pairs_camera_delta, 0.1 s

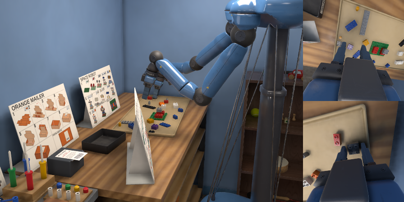R 31 -41 2534, -24 91 33, 25 -27 93, 43. L -33 -32 1875, -26 88 40, 16 -36 92, 44. Base. Camera 706, 0 -96 -28

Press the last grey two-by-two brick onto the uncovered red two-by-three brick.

R: position x=+1 y=+1 z=+0 grip=-40 | L: position x=+0 y=+0 z=+0 | base forward=+0 left=+0 turn_left=+0.0
